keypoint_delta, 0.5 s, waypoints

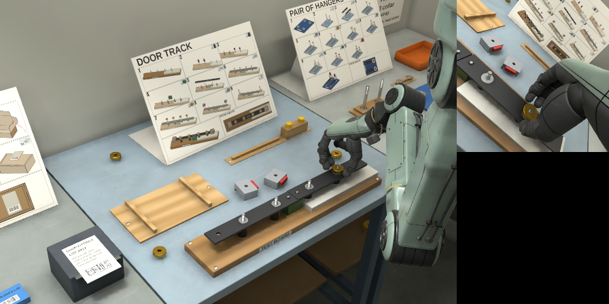R 309 880 1209, 0 100 0, -75 0 66, 34, tips 19 29 149, 31 82 150, 8 83 150, -13 49 79. Base. Camera 1812, 2 57 82, 100 -4 0

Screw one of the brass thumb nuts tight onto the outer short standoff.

R500500500480500518520501483t500504499i500490500m500488500r500500500 B500500500
